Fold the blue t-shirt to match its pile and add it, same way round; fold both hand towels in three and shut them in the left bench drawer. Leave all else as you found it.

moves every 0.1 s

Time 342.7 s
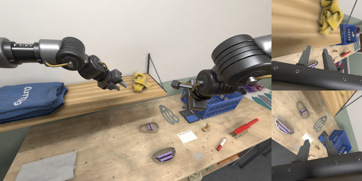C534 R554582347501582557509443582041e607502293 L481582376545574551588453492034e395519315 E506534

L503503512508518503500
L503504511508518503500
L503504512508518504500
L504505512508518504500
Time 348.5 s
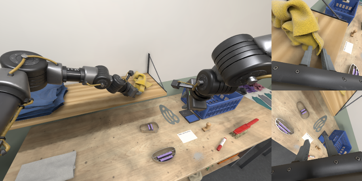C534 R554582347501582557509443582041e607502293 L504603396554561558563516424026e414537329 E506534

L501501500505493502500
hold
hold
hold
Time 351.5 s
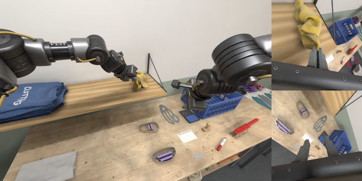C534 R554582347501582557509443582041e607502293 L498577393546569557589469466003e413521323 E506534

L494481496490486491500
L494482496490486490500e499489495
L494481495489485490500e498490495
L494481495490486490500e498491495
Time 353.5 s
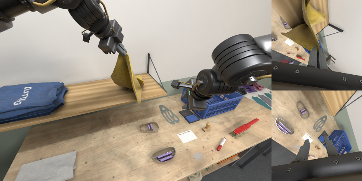C534 R554582347501582557509443582041e607502292 L486536377540572557517433572003e407503311 E506534

L497481482492485488500e495485486
L498481481492485488500e496484484
L498483479492486489500e496486486
L499485478492486489500e495489488
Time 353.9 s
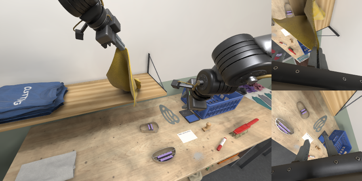C534 R554582347501582557509443582041e607502293 L485528369541571558490441580003e404497305 E506534

L499490477492486488500e494489487
L499493476492486488500e493489486
L500497474492489490500e492493489
L502499471493491491500
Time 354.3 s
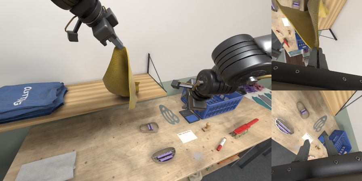C534 R554582347501582557509443582041e607502293 L485525359541571558466453582003e401493299 E506534

L504501468493492491500e493496491
L505502467493493492500e493491485
L504503472494494494500e495491487
L503502478496496495500e496495492
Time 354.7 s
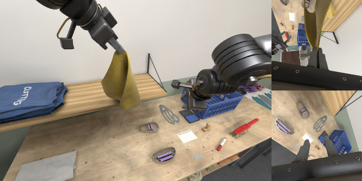C534 R554582347501582557509443582041e607502293 L487526346543571556453465581003e399490294 E506534

L502501488498498497500
hold
hold
hold
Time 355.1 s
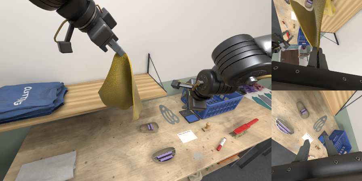C534 R554582347501582557509443582041e607502293 L488526344544571556450468580003e398490294 E506534

hold
hold
hold
L500500499
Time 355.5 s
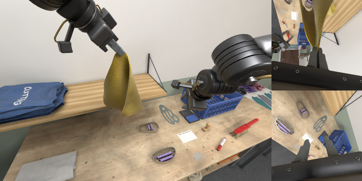C534 R554582347501582557509443582041e607502293 L488526344544571556450468581003e398490294 E506534

hold
hold
hold
hold
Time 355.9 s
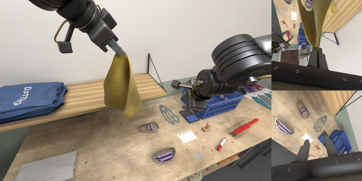C534 R554582347501582557509443582041e607502293 L488526343544571556450468581003e398490294 E506534

hold
hold
hold
hold
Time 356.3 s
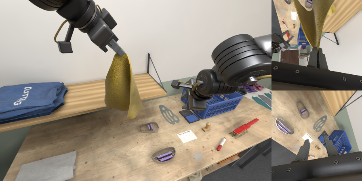C534 R554582347501582557509443582041e607502293 L488526343544571556450468581003e398490294 E506534

hold
hold
hold
hold
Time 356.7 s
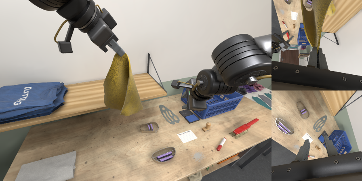C534 R554582347501582557509443582041e607502293 L488526343544571556450468581003e398490294 E506534

hold
hold
hold
hold
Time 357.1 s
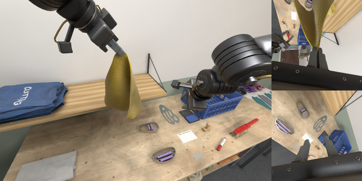C534 R554582347501582557509443582041e607502293 L488526343544571556450468581003e398490294 E506534

hold
hold
hold
hold
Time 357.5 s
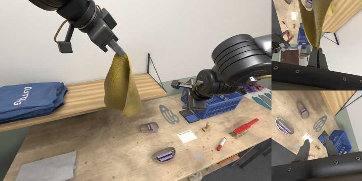C534 R554582347501582557509443582041e607502293 L488526343544571556450468581003e398490294 E506534

hold
hold
hold
hold
